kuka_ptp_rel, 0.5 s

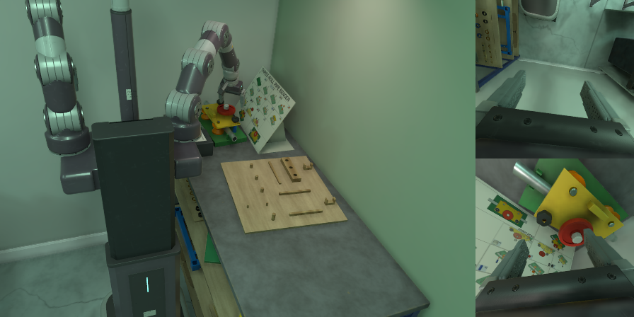R joints 38 44 13 83 1 23 -1, 475 -517 196, 24 -18 -96, 61 79 0, 94. L joints 4 3 14 110 0 54 -4, 386 208 367, 0 0 -100, 0 100 0, 94. Torso joints 900. Base. Camera -1131 79 1082, 76 -31 -58, -32 -94 8

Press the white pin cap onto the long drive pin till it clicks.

R: PTP_REL {A1 0.71, A2 -2.68, A3 0.95, A4 2.99, A5 0.31, A6 -1.48, A7 -0.41}
L: PTP_REL {A1 0.06, A2 -0.12, A3 0.02, A4 0.13, A5 0.02, A6 -0.05, A7 -0.07}
